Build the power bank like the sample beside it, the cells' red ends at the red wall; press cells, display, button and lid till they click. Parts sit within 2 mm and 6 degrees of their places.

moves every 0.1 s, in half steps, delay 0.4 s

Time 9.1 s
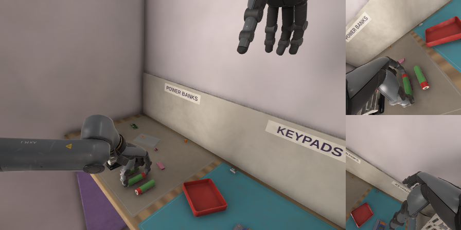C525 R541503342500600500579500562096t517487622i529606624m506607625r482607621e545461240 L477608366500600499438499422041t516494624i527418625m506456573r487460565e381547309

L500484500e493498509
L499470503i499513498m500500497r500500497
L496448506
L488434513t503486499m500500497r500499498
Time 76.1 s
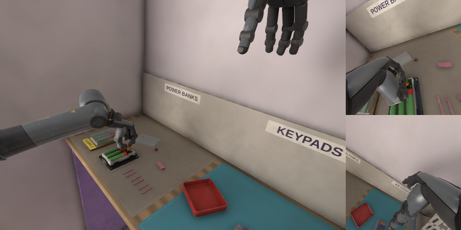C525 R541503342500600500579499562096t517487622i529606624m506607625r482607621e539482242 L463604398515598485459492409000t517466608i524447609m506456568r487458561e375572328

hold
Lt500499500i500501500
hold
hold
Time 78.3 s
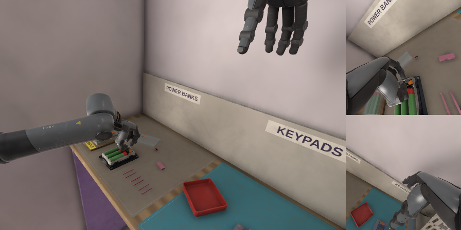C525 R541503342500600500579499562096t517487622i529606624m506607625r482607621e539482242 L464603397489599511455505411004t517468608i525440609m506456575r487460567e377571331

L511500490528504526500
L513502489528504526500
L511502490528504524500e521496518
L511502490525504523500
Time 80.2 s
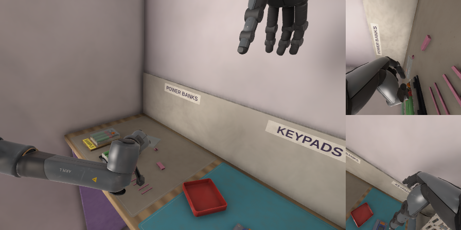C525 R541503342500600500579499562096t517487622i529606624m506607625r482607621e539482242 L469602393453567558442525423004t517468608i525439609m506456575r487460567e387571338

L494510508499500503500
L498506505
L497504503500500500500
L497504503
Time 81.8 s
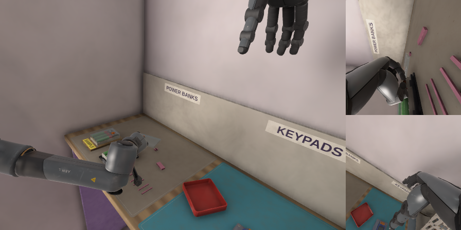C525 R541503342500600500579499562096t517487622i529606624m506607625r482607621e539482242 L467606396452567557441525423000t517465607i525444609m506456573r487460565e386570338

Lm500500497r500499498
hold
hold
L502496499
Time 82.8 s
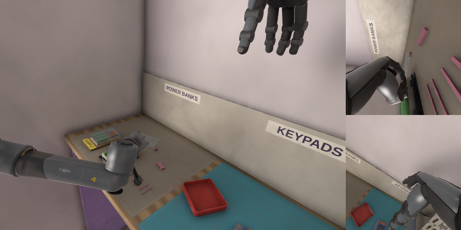C525 R541503342500600500579500562096t517487622i529606624m506607625r482607621e539482242 L467605396452567557442524423000t517465608i525444609m506456567r487459560e386570338

L492494507473496478500e480494497
L492492507472496476500
L491492505474496475500
L491494505473496473500
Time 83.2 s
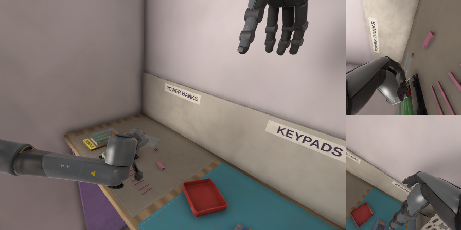C525 R541503342500600500579500562096t517487622i529606624m506607625r482607621e539482242 L467603395457575550444521420000t517465607i525445609m506456568r487459560e384570337

L491496505472496474500
L492498507472496476500
L492498507474496475500
L492502507473496473500
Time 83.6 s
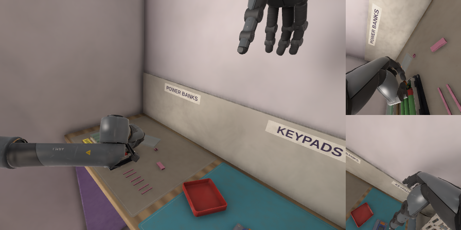C525 R541503342500600500579500562096t517487622i529606624m506607625r482607621e539482242 L466602396471590532450514415000t517465607i525445609m506456568r487459561e379570335

L491502505473496473500
L491502505477496476500
L491500505480498480500
L493502505484498485500
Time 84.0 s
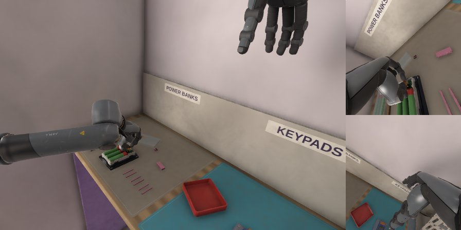C525 R541503342500600500579500562096t517487622i529606624m506607625r482607621e539482242 L464603397491599509454504411000t517465607i525445609m506456568r487459561e376570332

L496500501490498491500
L500500500
L500500500
L500500500500500500500
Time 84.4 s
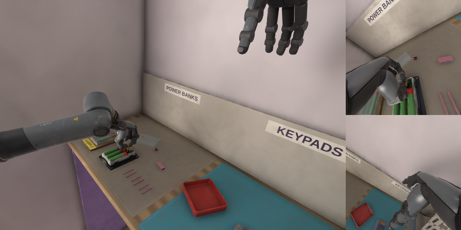C525 R541503342500600500579499562096t517487622i529606624m506607625r482607621e539482242 L463603398505600494456497410000t517465607i525445609m506456568r487459561e374571329

hold
hold
L500506500
L500512500
L498516501
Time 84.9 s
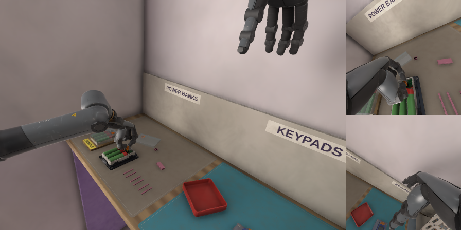C525 R541503342500600500579499562096t517487622i529606624m506607625r482607621e539482242 L463603398508599491457496410000t517465607i525445609m506456568r487459561e374571329

L498514501
L500510500
hold
L499504498498500501500
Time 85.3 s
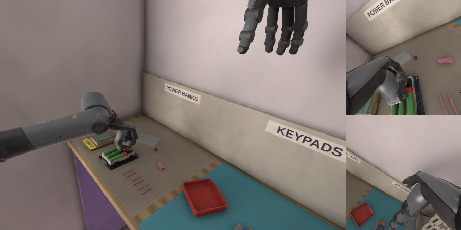C525 R541503342500600500579499562096t517487622i529606624m506607625r482607621e539482242 L463605398508599491457496410000t517465607i525445609m506456568r487459561e374571329

hold
hold
Lt501497499
hold
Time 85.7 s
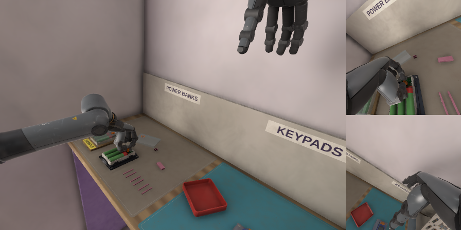C525 R541503342500600500579499562096t517487622i529606624m506607625r482607621e539482242 L463606398508599491457496410000t516465607i525445609m506456568r487459561e374571328

hold
L502506499t502492497i500506498
L502508499t503487494i499511494m500500499r500499499
L499512498t504483491i499514491m500500498r500499498
L499516498m500500497r500499497
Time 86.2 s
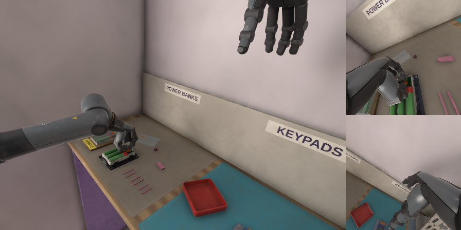C525 R541503342500600500579499562096t517487622i529606624m506607625r482607621e539482242 L463606398508599491457495410000t516465607i525445609m506456568r487459561e374571328

L501518497t504482491i499515491
L501522497t504483491m500499498r500499498
L499526498m500499498e496498499
L499528498
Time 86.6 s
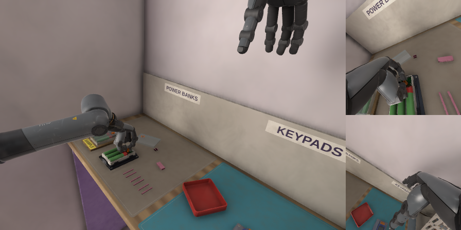C525 R541503341501600500579499562096t517487622i529606624m506607625r482607621e539482242 L463606398509599492457496410000t516465607i525445609m506456566r487458559e374572328

hold
hold
hold
L499522498t503486494i499512493r500500499
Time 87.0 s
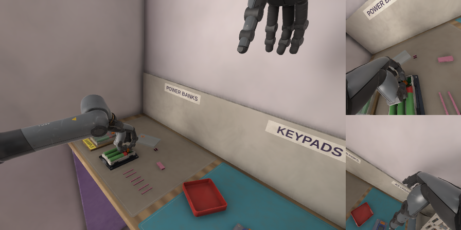C525 R541503341501600501579499562096t517487622i529606624m506607625r482607621e539482242 L463607398509599492457497410000t516465607i525445608m506455563r486457557e374571329

L499514498t503489496i499510495
L499508498t502490497i499508496
L499502498t502492497i499507496
L499498498t502493497i499506497
L499496498t502494497
L500496500t502495498i500504498
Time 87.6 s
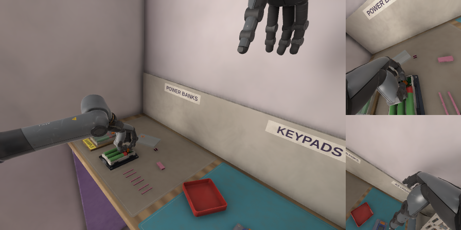C525 R541503341500600500579499562096t517487622i529606624m506607625r482607621e539482242 L463606398509599491457496410000t516465607i525445608m506455563r486457556e374571329

Lt502497499i500503499m500500501r500500501
Lt501497499m500501503r500501503
Lm500501504r500501504
Lr500501503
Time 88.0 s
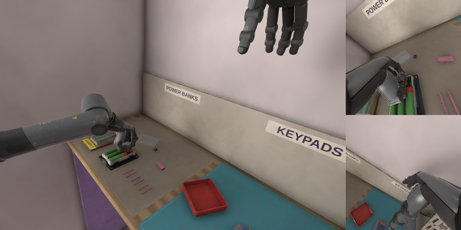C525 R541503342500600500579500562096t517487622i529606624m506607625r482607621e539482242 L463606398508599491457495410000t516465607i525445609m506455563r486457556e374571329

Lm500500502r500501502
hold
hold
L499498498
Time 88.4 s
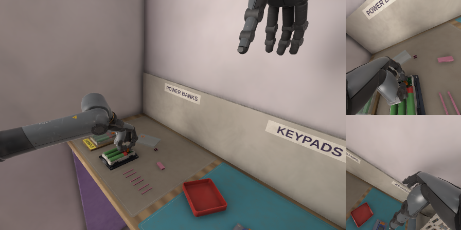C525 R541503342500600500579499562096t517487622i529606624m506607625r482607621e539482242 L463606398508599491457495410000t517465608i525445609m506456567r487458559e374571329

L498498501
L498498501
hold
hold
hold
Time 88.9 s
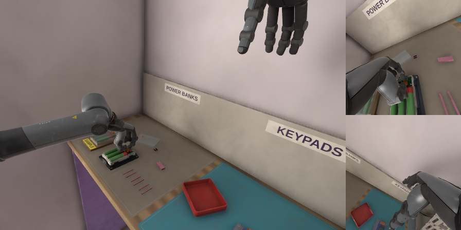C525 R541503342500600500579500562096t517487622i529606624m506607625r482607621e539482242 L463606398508599491457495410000t517465608i525445609m506456568r487459560e374571329

L500498500
hold
L500496500
hold
hold
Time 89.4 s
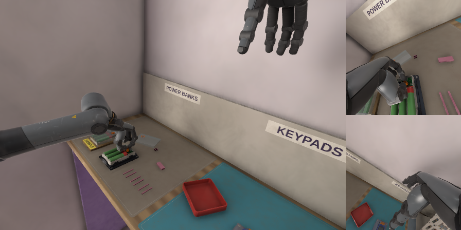C525 R541503342500600500579500562096t517487622i529606624m506607625r482607621e539482242 L463605398508599491457495410000t517465608i525445609m506456568r487459560e374571329

L500498500
hold
hold
hold
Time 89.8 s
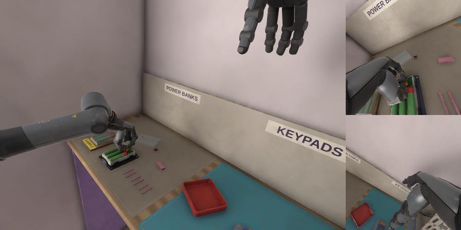C525 R541503342500600500579499562096t517487622i529606624m506607625r482607621e539482242 L463605398508599491457495410000t517465608i525445609m506456568r487459560e374570329

L501502497
L501504497
L502506499
L500506500
L500506500
L499506498
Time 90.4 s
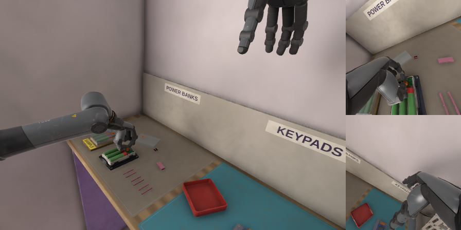C525 R541503342500600500579499562096t517487622i529606624m506607625r482607621e539482242 L463605398508599491457495410000t517465608i525445609m506456568r487459560e374571329

hold
hold
hold
Lt500498499i500501499
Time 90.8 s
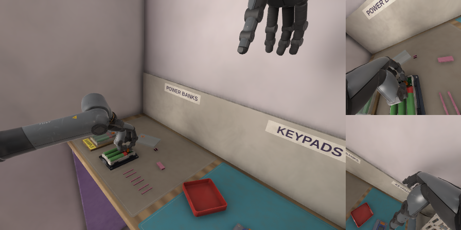C525 R541503342500600500579499562096t517487622i529606624m506607625r482607621e539482242 L463606398508599491457495410000t517465608i525445609m506456568r487459560e374571329

Lt500499500i500501500
Lt500501500i500499500
L500502500t500502500i500498500
Lt500503500i500497500
Lt500504500i500496500
Lt500504500i500495500m500500501r500500501
Lt500501500m500500504r500501503
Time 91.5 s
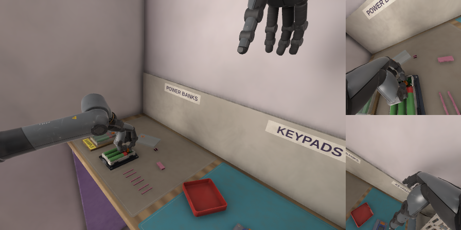C525 R541503342500600500579499562096t517487622i529606624m506607625r482607621e539482242 L463606398508599491457495410000t516465608i525445609m506456568r487459560e374571329

Lt501500500m500500505r500501504
Lm500500505r500501504
Lr500500503
Lm500500502r500500502
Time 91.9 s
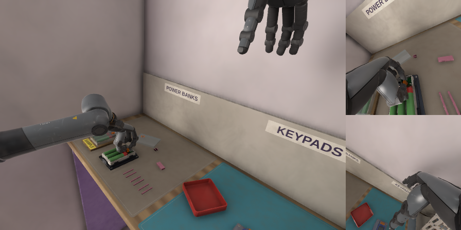C525 R541503342500600500579499562096t517487622i529606624m506607625r482607621e539482242 L463606398508599491457495410005t516470608i525440609m506456568r487459561e374571329

L500496500
L500492500r500500501
L500486500
L500476500
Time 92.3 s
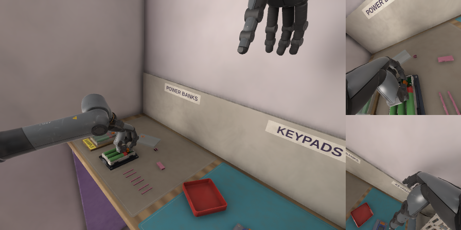C525 R541503342500600500579499562096t517487622i529606624m506607625r482607621e539482242 L463606398508599491457495410005t517469608i525439609m506456574r487460566e374571329

L500466500t500506500i501494500
L503460503t500511500i501489500
L511466517503498501500t500515501i501484500
L523484541504492505500t500517508i501483508
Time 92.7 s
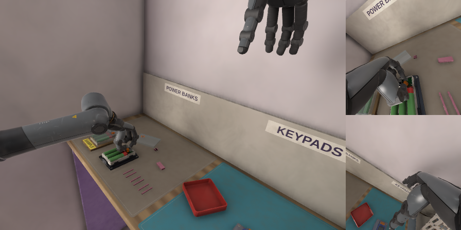C525 R541503342500600500579499562096t517487622i529606623m506607625r482607621e539482242 L463604398508599491457495410005t517469608i525439609m506456575r487460567e374570330

L536500564505488507500t499517513i501482515
L549506584507484508500t500519514i501485514
L550506586509484507500t500518508i501483507
L545504577509486507500t501514503i501488502
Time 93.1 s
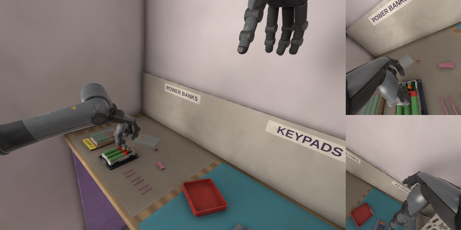C525 R541503342500600500579499562096t517487622i529606624m506607625r482607621e539482242 L464597401508599492458496409024t517481608i526426609m506456575r487460567e378569335

L532502559506488506500i501491500
L520500539505492502500t500504499
L511502519504496501500
L505500507
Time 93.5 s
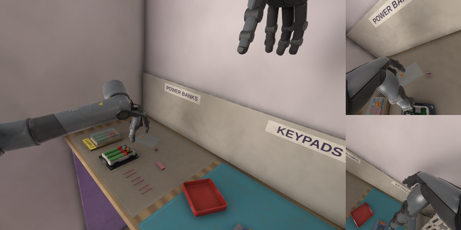C525 R542503342500600500579499562096t517487622i529606624m506607625r482607621e539482242 L475598420502600498469498405061t517506623i528400625m506456575r487460567e394567345

Lt500501500
L500500500500500500500
hold
hold
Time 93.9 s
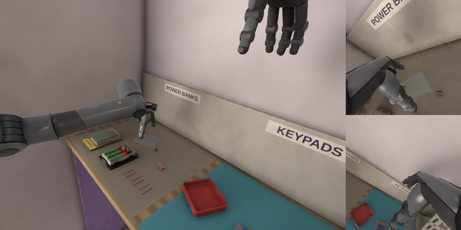C525 R541503342500600500579499562096t517487622i529606624m506607625r482607621e539482242 L478598425500600500473500404067t517510623i529397624m506456575r487460567e399566348

Lt500501500i500499500
hold
Lt500502499i500498499
hold
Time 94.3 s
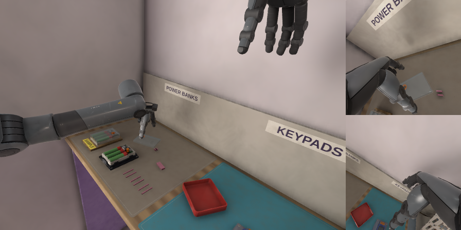C525 R541503342500600500579500562096t517487622i529606623m506607625r482607621e539482242 L478598425500600500473500404068t517511623i529397624m506456575r487460567e399566348

hold
Lt500501500
hold
hold
hold
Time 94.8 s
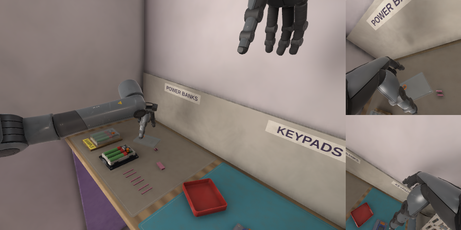C525 R541503342500600500579499562096t517487622i529606624m506607625r482607621e539482242 L478598425500600500473500404068t517512622i529399625m506456575r487460567e399566348

L500516500t500496501i500502500
L500534500i500503500
L499542498t500496501i500502500
L499540498t500494501i500500499
L500534500t500492500i500498498
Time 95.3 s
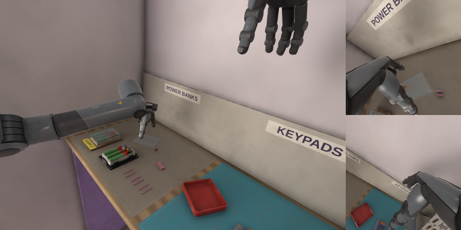C525 R541503342500600500579499562096t517487622i529606623m506607625r482607621e539482242 L478599425500600500473500404068t517512622i528400625m506456575r487460567e399566347

L500524500t500493500
L500512500t500495500
Lt500494500i500501499
Lt500493500i500505500
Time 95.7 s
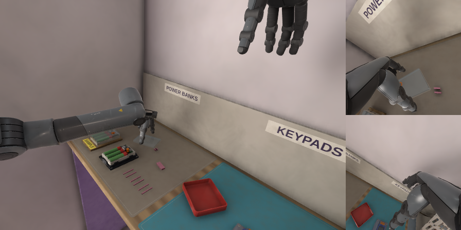C525 R541503342500600500579499562096t517487622i529606624m506607625r482607621e539482242 L478607425500600500473500404058t517506623i528407627m506456575r487460567e400568345

hold
Lt500494500i500505500
Lt500494500i500505500
Lt500494500i500505500
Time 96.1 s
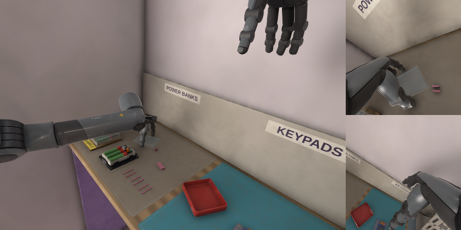C525 R541503342500600500579499562096t517487622i529606624m506607625r482607621e539482242 L478609425500600500473500404051t517498623i528405625m506456575r487460567e400568345

Li500505500
hold
Lt500491500i499510500m500500497r500500497
Lt501486500i499514500
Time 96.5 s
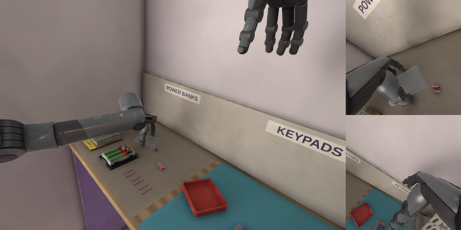C525 R541503342500600500579499562096t517487622i529606624m506607625r482607621e539482242 L478609425500600500473500404042t517492623i528410625m506456575r487460567e400568345

Lm500500497r500500497
L500498500t501486499i499514500m500500497r500500497
L500484500m500500497r500500497e494494506
L500466500m500500497r500500497e491490512
L497444497500506500500
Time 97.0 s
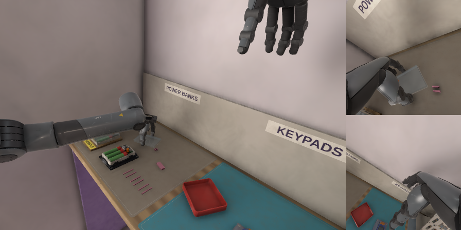C525 R541503342500600500579499562096t517487622i529606624m506607625r482607621e539482242 L478609425500600500473500404040t516491624i527412625m506456572r487460564e400568345

L495432491500514500500t503487500m500500497r500500497
L487448481500532500500
L480474473500550500500
L474488469498560501500m500500497r500499498
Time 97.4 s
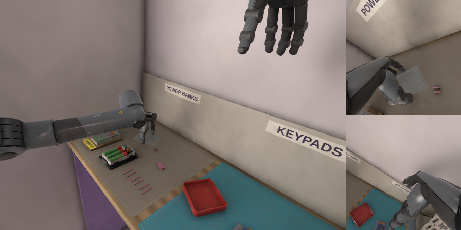C525 R541503342500600500579500562096t517487622i529606624m506607625r482607621e539482242 L478605425500600500473500404040t515490623i527412625m506456569r487460561e398567347

L475490466498564501500
L475490465499566498500
L475490465499568498500t502486499m500499499r500498499
L475492465497568499500
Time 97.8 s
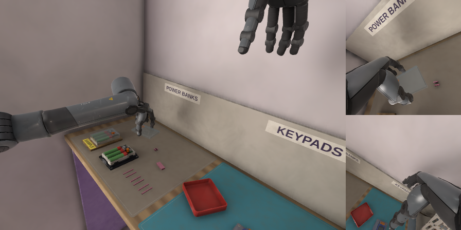C525 R541503342500600500579500562096t517487622i529606624m506607625r482607621e539482242 L474595420500600500443500418040t516491624i527412625m506456566r487460558e388563348

L475496465498566501500
L475498466500566500500
L475502466497566499500
L475504466497566499500
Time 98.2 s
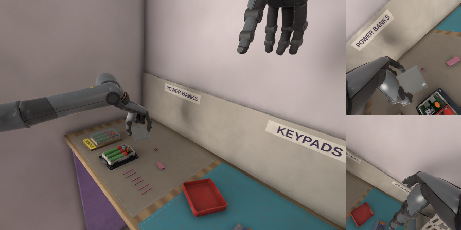C525 R541503342500600500579500562096t517487622i529606624m506607625r482607621e539482243 L469593414500600500413500450040t516491624i527412625m506455564r487458556e377556348

L475508465498566501500
L473508467498566501500
L475508466498566501500
L478506469500558500500
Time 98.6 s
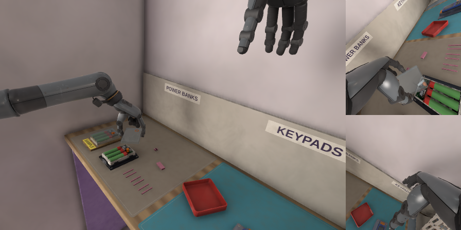C525 R541503342500600500579500562096t517487622i529606624m506607625r482607621e539482242 L464593406500600500400500497040t516490624i527412625m506455563r486457556e373552349

L480506475498548501500
L485502482498534501500
L492502490498522501500
L496502495
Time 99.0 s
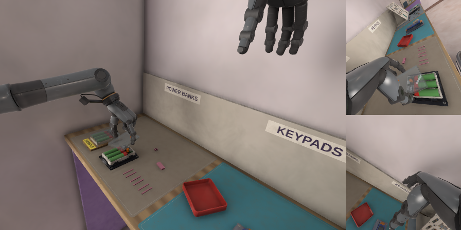C525 R541503342500600500579499562096t517487622i529606624m506607625r482607621e539482242 L459595399500600500410500544040t516490624i527412625m506455563r486457556e375550351

L499500498
L500500500500500500500
hold
hold
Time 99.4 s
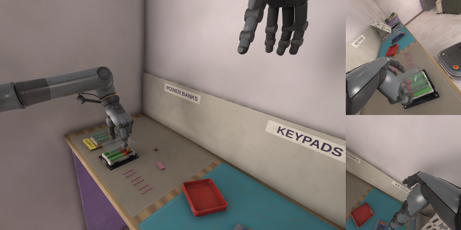C525 R541503342500600500579499562096t517487622i529606624m506607625r482607621e539482242 L456596395500600500422500563040t516490624i527412625m506455563r486457556e376549353

hold
L500510500
L500522500
L500528500
L502526499
L501520497
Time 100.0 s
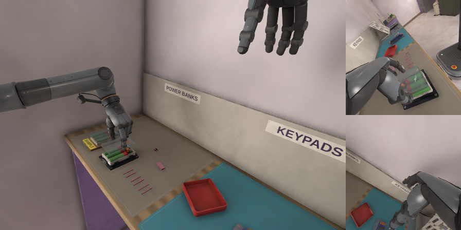C525 R541503342500600500579499562096t517487622i529606624m506607625r482607621e539482242 L456596395500600500422500563040t516490624i527412625m506455563r486457556e376550353

L499514498
L503508497
L505504496502498499500
L504502501
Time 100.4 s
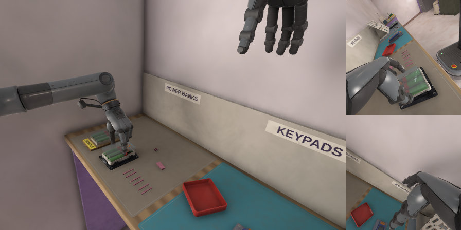C525 R541503342500600500579499562096t517487622i529606624m506607625r482607621e539482242 L457602395500600499422500563040t516490624i527412625m506455563r486457556e377552352

L500502506500500500500
L494502508
L491502505
L493502498
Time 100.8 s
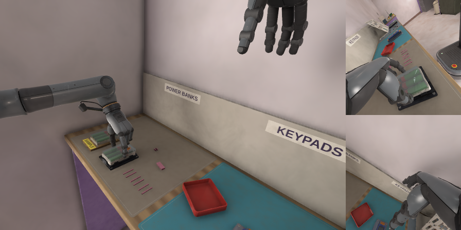C525 R541503342500600500579499562096t517487622i529606624m506607625r482607621e539482243 L457603395500600500422500562041t517491624i527413625m506455563r486457556e377552351

L497502491
L503502490
L509502497
L510502503
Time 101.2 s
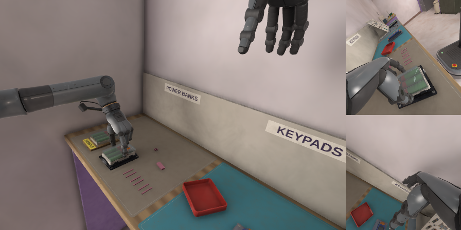C525 R542503342500600500579499562096t517487622i529606624m506607625r482607621e539482242 L456603396500600500422500563040t517490624i527412625m506455563r486457556e377552351

L505502509
L498500507
L491500505
L494502500
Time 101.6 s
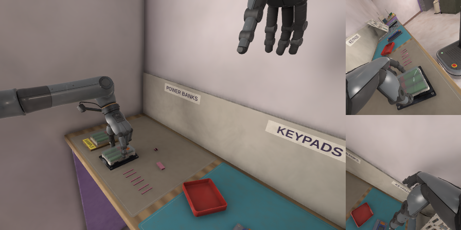C525 R541503342501600500579499562096t517487622i529606624m506607625r482607621e539482243 L456604395500600500422500563041t517491624i527413625m506455563r486457556e377552351

L498502494
L503500497
L505502502
L505502502
